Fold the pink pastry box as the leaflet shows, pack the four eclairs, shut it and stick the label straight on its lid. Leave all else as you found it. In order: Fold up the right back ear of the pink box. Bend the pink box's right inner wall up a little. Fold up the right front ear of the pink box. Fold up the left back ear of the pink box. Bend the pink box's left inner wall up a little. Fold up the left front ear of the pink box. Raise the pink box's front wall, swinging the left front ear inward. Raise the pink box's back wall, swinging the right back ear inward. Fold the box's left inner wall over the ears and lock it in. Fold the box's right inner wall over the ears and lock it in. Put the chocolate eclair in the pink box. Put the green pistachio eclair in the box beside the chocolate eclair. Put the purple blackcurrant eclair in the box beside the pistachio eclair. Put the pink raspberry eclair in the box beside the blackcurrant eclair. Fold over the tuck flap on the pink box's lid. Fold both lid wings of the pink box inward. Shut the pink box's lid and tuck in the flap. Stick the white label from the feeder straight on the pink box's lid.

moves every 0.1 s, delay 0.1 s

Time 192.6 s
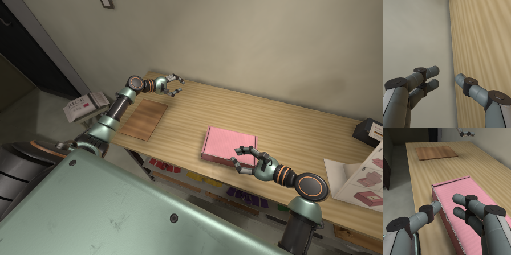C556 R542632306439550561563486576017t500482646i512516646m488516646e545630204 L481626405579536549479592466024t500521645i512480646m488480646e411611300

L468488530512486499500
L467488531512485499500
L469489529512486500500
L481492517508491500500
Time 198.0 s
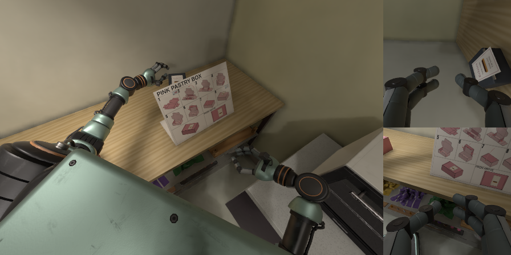C556 R542632306439550561563486576017t500482646i512516646m488516646e545630203 L462620424561519577488598485024t500521645i512480646m488480646e408608301

hold
R501500499 L501499499
R501504499e501505501 L501503499e501505501
R501512499e500513501 L501511499e501513500
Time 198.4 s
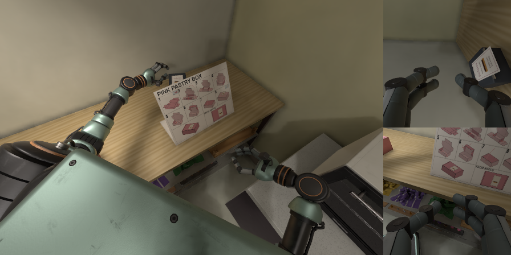C556 R542633306439550561563486576017t500482646i512516646m488516646e545630203 L462620424561519577488598485024t500521645i512480646m488480646e409608301

R500520499e500520500 L500520498e501520500
R500525499e500522499 L500525499e502523500
R500525499e500522499 L500524499e502523500
R501523498e500522499 L501522499e502523500
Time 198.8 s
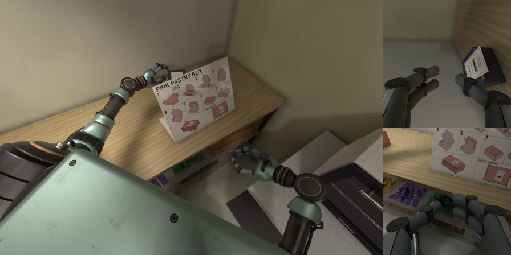C556 R542634306439550561563486576017t500482646i512516646m488516646e545630203 L462622424561519577488598485024t500521645i512480646m488480646e409609301

R501521498e501522500 L501520498e500522500
R500516498e501522502 L500515498e499520501
R500508499e500515504 Le498513501
L500500499
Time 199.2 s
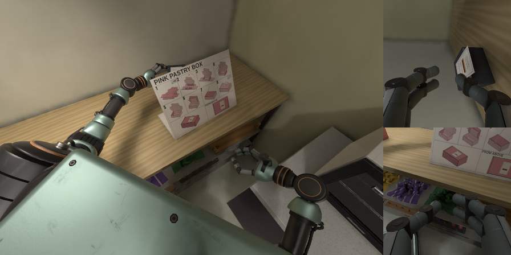C556 R542633306438551561563486576017t500482646i512516646m488516646e545630203 L462620424561519577488598485024t500521645i512480646m488480646e408608301

hold
hold
hold
L504517504
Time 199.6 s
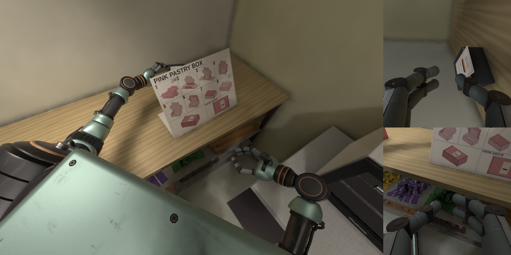C556 R542633306439550561563486576017t500482646i512516646m488516646e545630203 L462620424561519577488598485024t500521645i512480646m488480646e409608301

L506534509
L509540512t500497499i500502499m500503499
L510535514t500498500i500503500m500503500
L512522515t500499500i500501500m500501500
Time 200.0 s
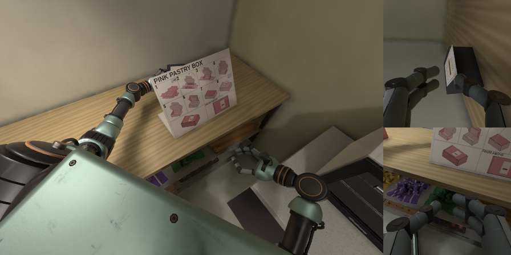C556 R542633306439551561563486576017t500482646i512516646m488516646e545630203 L465635429561519577488598485021t500520645i512481646m488482646e420611306

L513509515t500496499i500503499m500503499
L514501516t500499500i500500501m500500501
L513500515t500498500i500502500m500502500
L509499509t500500501i500501501m500501501
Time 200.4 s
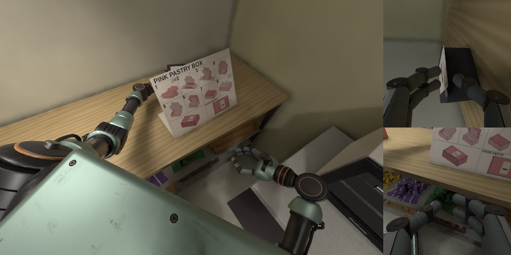C556 R542633306439550561563486576017t500482646i512516646m488516646e545630203 L471638436561519577488598485018t500518644i512483646m488483646e430608314

Lt500499500i500501499m500502499
Lt500495499i500504499m500505499
Lt500496500i500504500m500505500
L500498499t500497501m500503501
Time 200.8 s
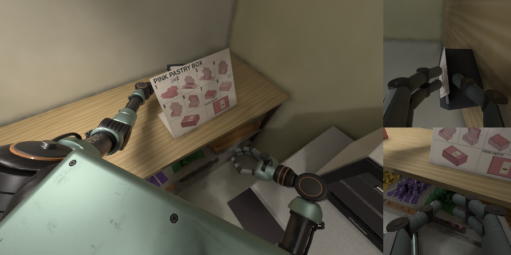C556 R542633306439550561563486576017t500482646i512516646m488516646e545630203 L471638437561519577488598485011t500514644i512486646m488487646e431607315

Lt500498501i500503501m500503501
Lt500497500i500504500m500504500
Lt500496500i500505500m500505500
Lt500496500i500505500m500505500
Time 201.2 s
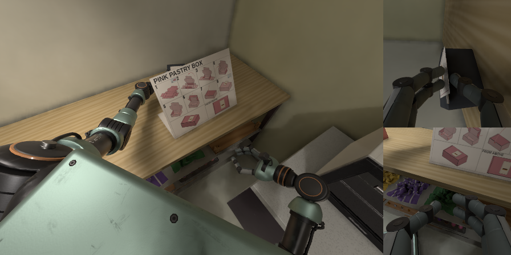C556 R542633306439550561563486576017t500482646i512516646m488516646e545630203 L471638437561519577488598485004t500511645i512490646m488491647e431607315

Lt500496500i500505500m500505500
Lt500496500i500505500m500500499
Lt500499499i500501499m500503498
L500493499t500495497i500504497m500506497
L500487500t500492496i500507496m500509497
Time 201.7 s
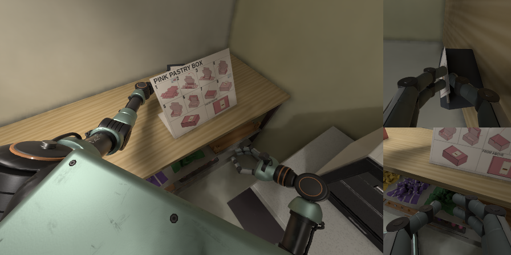C556 R542633306439550561563486576017t500482646i512516646m488516646e545630203 L472638437561519577488598485000t500509645i512492647m488492647e431607315

L500480500t500490496i500508497m500509497
L500476500t500491496i500509497
L500472497t500491496m500506498
L500469494t500495498i500504498
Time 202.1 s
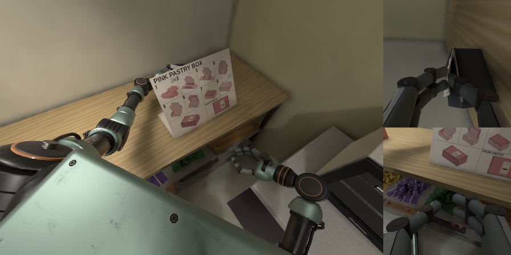C556 R542633306439550561563486576017t500482646i512516646m488516646e545630203 L472630438561519577488598485000t500506644i512496645m488495646e428607314

L501466491t500496498i500502499m500504498
L502467490m500505498
L502479493
L501492497m500504498
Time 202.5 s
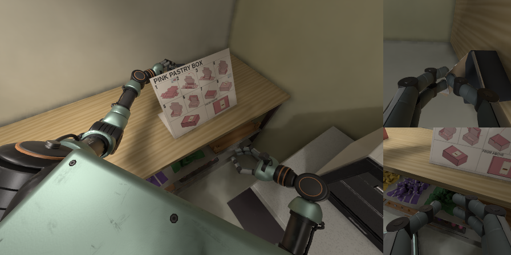C556 R542633306439550561563486576017t500482646i512516646m488516646e545630203 L472617435561519577488598485000t500506644i512495646m488495646e423608311

hold
hold
hold
B499500504
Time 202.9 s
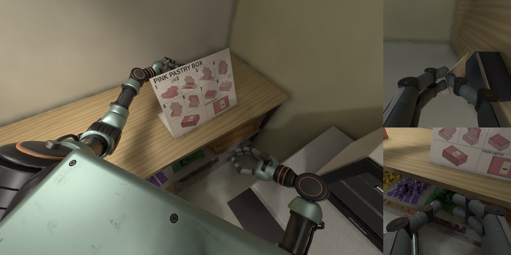C556 R542633306439550561563486576017t500482646i512516646m488516646e545630203 L472617435561519577488598485000t500506644i512495646m488495646e422608311

B498499510
B497498518
B496498526
B495497534
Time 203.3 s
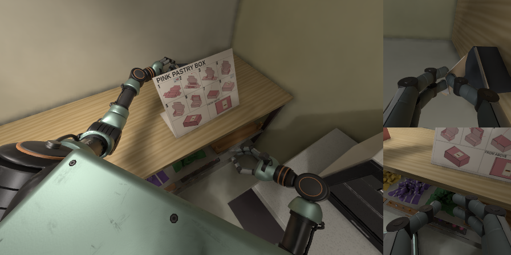C556 R542633306439550561563486576017t500482646i512516646m488516646e545630203 L472617435561519577488598485000t500506644i512495646m488495646e421608310

B494497541
B493496548
B492496555
B491495559
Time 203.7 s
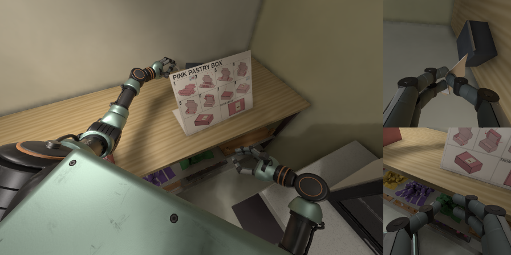C556 R542633306439550561563486576017t500482646i512516646m488516646e546630204 L472617435561519577488598485000t500506644i512495646m488495646e420608309

B490494565
B489493570
L501498498 B488493576
B488493580
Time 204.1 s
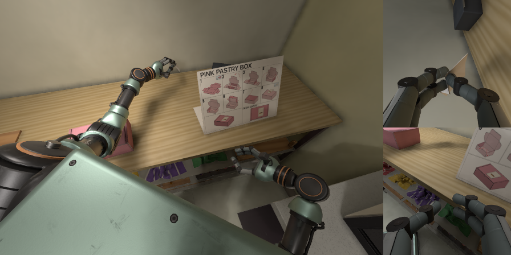C556 R542633306438550561563486576017t500482646i512516646m488516646e546630204 L472617435561519577488598485000t500506644i512495646m488495646e420608308

B488493581
B487493584
R501499499 B487493586
B487492587
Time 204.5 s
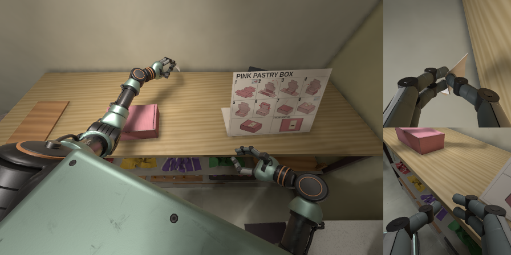C556 R542633306439551561563486576017t500482646i512516646m488516646e546630204 L472617435561519577488598485000t500506644i512495646m488495646e420608308

B487492588
Lm500505498 B487492588
B487492584
B487492582
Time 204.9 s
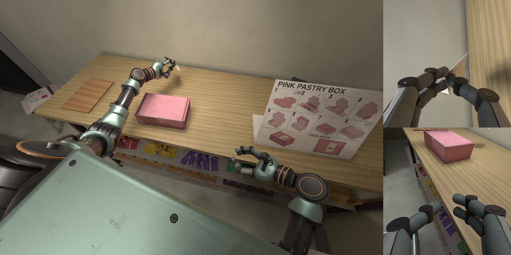C556 R542632306439550561563486576017t500482646i512516646m488516646e545630203 L472617435561519577488598485000t500506644i512495646m488495646e422608311

B487493582
B489494577
B489494576
B489493571
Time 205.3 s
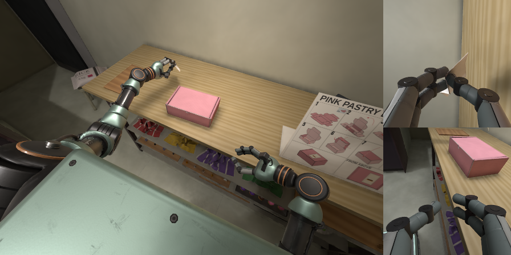C556 R542632306439551561563486576017t500482646i512516646m488516646e546630204 L472617435561519577488598485000t500506644i512495646m488495646e420608309

B490494566
B491495559
B492496552
B493496547
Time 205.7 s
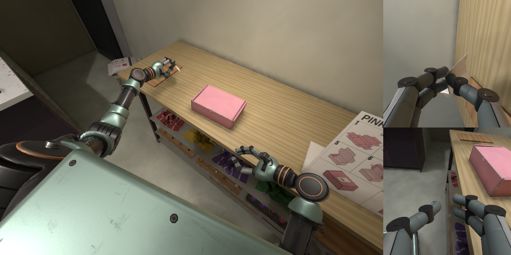C556 R542632306439550561563486576017t500482646i512516646m488516646e546630204 L472616435561519577488598485000t500506644i512495646m488495646e421608310

B494496540
B495497533
B496498526
B497499517
